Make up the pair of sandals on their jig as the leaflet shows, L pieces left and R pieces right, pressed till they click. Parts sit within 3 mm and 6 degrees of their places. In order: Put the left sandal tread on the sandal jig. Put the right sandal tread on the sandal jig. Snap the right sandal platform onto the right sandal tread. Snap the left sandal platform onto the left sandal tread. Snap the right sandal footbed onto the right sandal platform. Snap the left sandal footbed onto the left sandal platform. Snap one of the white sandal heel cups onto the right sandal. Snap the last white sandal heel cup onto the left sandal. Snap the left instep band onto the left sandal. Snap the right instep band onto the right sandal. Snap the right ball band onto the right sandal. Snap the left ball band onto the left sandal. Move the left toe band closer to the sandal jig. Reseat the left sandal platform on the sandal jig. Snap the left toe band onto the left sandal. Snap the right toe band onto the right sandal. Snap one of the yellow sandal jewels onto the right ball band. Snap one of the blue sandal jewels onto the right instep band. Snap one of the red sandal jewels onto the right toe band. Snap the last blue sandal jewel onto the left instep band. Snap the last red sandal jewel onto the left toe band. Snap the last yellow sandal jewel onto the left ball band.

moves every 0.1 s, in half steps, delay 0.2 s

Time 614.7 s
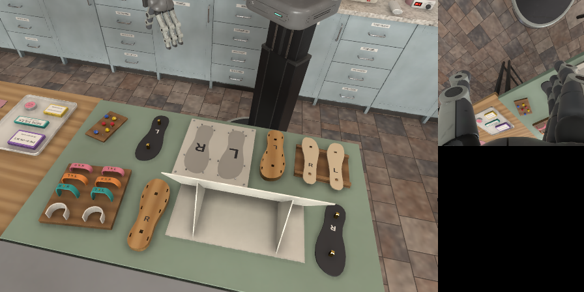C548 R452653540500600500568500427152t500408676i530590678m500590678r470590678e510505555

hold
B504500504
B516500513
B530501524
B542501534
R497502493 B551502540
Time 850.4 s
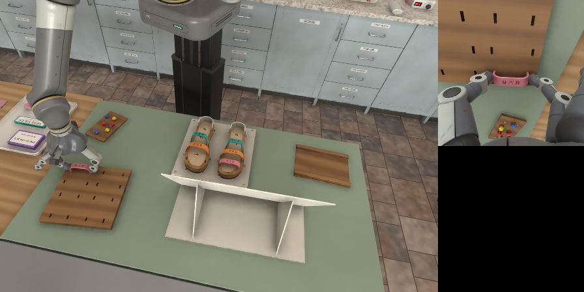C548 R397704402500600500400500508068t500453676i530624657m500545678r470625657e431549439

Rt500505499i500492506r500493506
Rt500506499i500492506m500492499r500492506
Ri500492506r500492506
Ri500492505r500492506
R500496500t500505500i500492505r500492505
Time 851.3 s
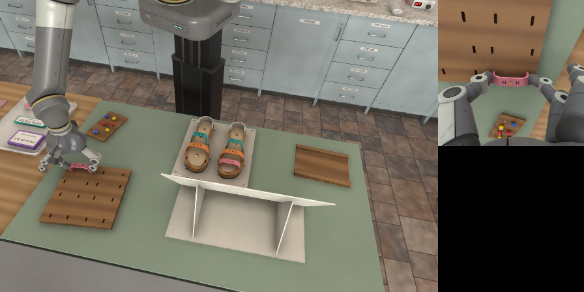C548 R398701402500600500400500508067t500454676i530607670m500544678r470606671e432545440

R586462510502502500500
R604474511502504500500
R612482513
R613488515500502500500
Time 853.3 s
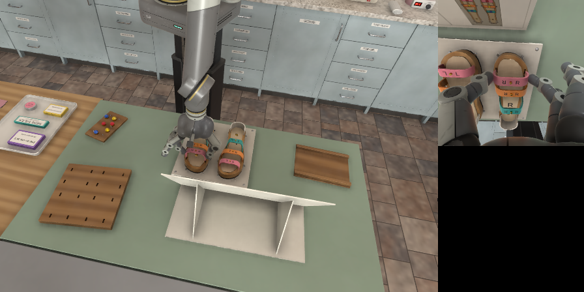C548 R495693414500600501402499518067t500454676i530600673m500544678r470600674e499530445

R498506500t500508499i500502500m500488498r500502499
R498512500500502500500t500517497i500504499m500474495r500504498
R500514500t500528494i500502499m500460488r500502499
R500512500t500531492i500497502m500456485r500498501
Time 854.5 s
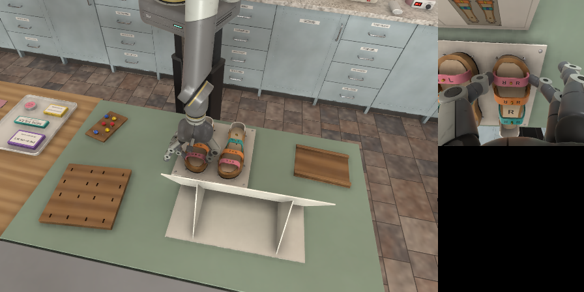C548 R495699414500600500402500519064t500456676i530595676m500543677r470596676e498535441

R498516502
R498506502
R498506502
R498506502
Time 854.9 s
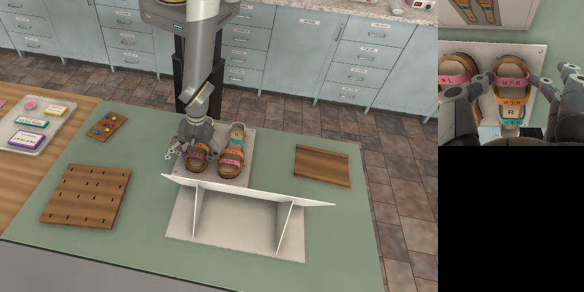C548 R495698414500600500402500519064t500456675i530595676m500543677r470596676e498534442

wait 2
R498504502t500516497m500476495
R498502500t500501500m500499500
Rt500498500m500501500
Rt500498500m500502500
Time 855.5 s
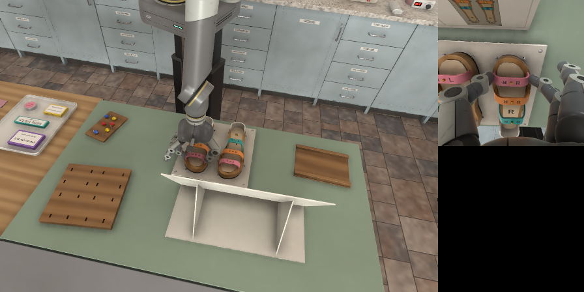C548 R495698414500600500402500519067t500454676i530595676m500545677r470596676e498534442

Rt500497500m500503500
R498498500t500493500i500508496m500507500r500508496
R500480502t500492500i500517491r500517491
R500460502t500494500i500523486m500504500r500519489
R500454500t500497500i500516489r500515490
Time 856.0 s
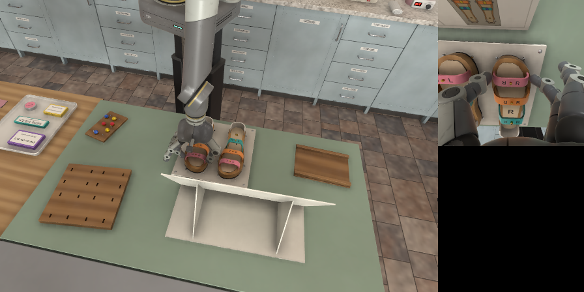C548 R495697414500600500402500519078t500449675i530602673m500550677r470603673e498533443

R500460500i500512491r500509493
R500478500t500501500i500508493r500508493
Ri500506495r500507494
Rr500506495
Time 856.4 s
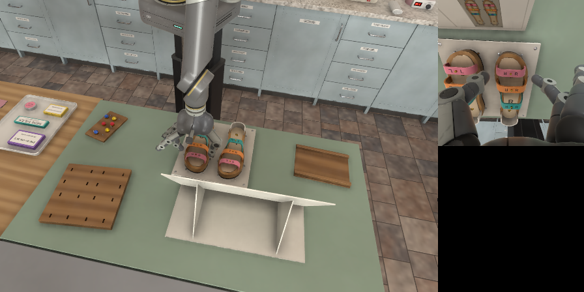C548 R495688414500600500402500519082t500446676i530622659m500551677r470619662e499526447

Ri500504496
Rm500500501
Rt500494502m500506502
Rt500481504i500504496m500518503
Rt500473503m500529502
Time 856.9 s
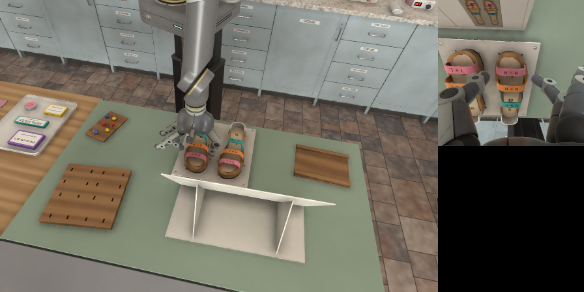C548 R495689414500600500402500519084t500446676i530622660m500553678r470625657e499526447

Rt500469499i500503497m500530499
Rt500480498m500522497
Rt500489498
Rt500492498i500503497
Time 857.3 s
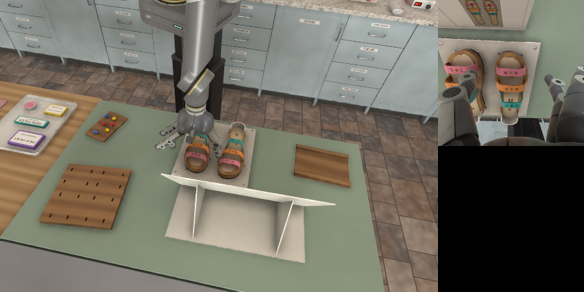C548 R495689414500600500402500519143t500417678i530621660m500584680r470625657e499526447

Rt500495498
R498498500t500501499i500504496m500496500
R489490504t500511499m500488500
R478482510t500511500m500488500
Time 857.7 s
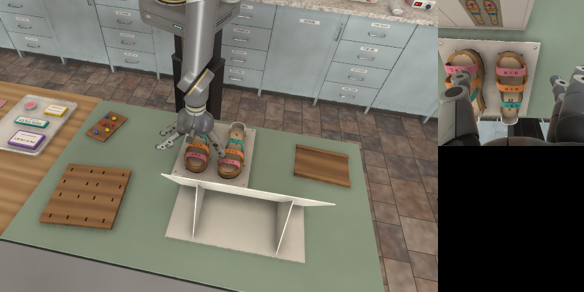C548 R495688414500600500402500519152t500409676i530620661m500589678r470625657e499526447

R464480515t500510499m500489499
R453484519500502500500t500508499m500489499
R442490525t500507500m500489500
R433496529t500506500m500488500
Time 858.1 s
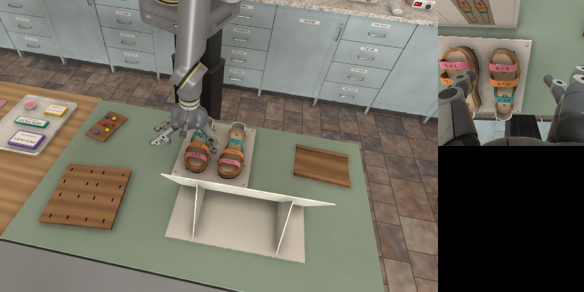C548 R487685417500600500402500520128t500422676i530620661m500573678r470625657e493522449

R426502530500502500500t500507500m500487500
R424506531t500508500m500488500
R426508534502502500500t500508499m500488500
R426508534t500508499m500488499
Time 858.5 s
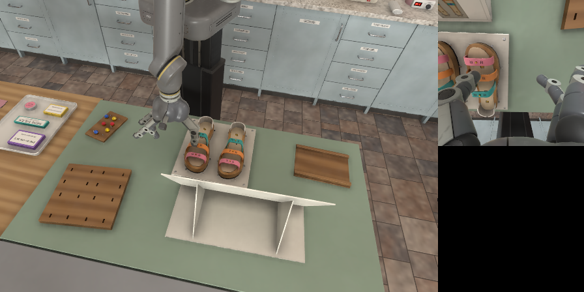C548 R471685424500600499402500521105t500430676i530620661m500558678r470625657e478520447

R424510531500502500500t500509500m500488495
R424510531t500509500m500488489
R424510531500502500500t500510500m500486484
R426510534500504500500t500510500m500489487
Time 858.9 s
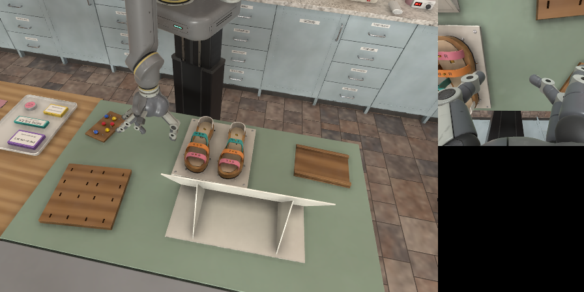C548 R455687431500600500402500522080t500439676i530620661m500542673r470625657e461520447

R424512533t500510500m500490493
R424512531500502500500t500512493m500491498
R424512531t500512488m500494499
R426512532500502500500t500511485m500496500
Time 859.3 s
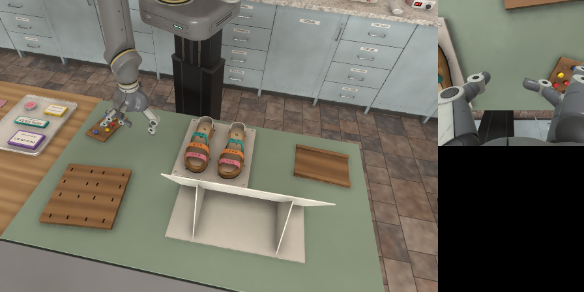C548 R438689438500600500403500524054t500451675i530620661m500529660r470625657e443522450

R426514532t500512487
R426516532500502500500t500510492
R431520529t500508497
R437524526500502500500t500505500
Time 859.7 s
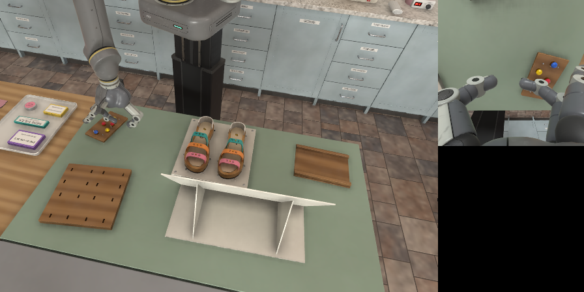C548 R421693446500600500403500525035t500467658i530620661m500525660r470625657e427525455

R446524524t500497503m500499500
R457524520500502502500t500503501
R471524512500502502500t500503500
R482522507
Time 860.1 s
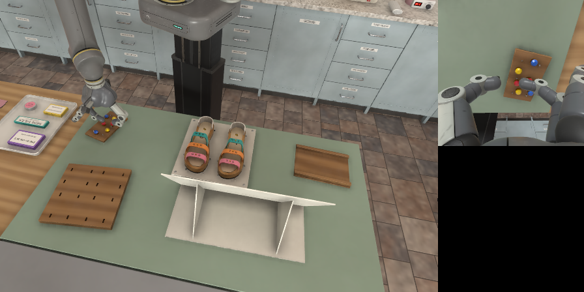C548 R409698451500600500403500526032t500469659i530620661m500524660r470625657e416531459

R491514502
hold
hold
hold
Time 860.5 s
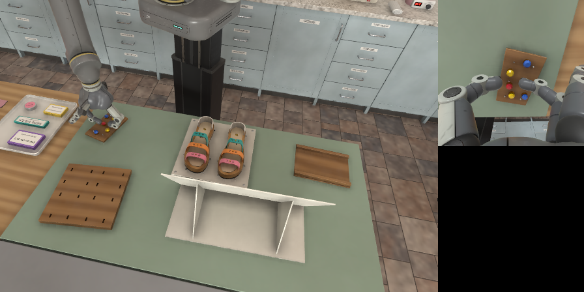C548 R406702452500600500403500526028t500473658i530620661m500524660r470625657e413534459

hold
R500516500
R498532500
R498536500
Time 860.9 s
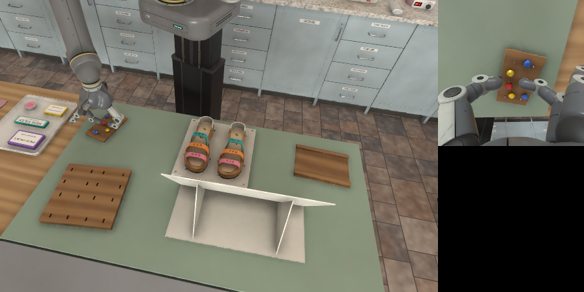C548 R406703452500600500404500526028t500473658i530620661m500524660r470625657e412535459

R500528498
R502514500500500500500
hold
hold
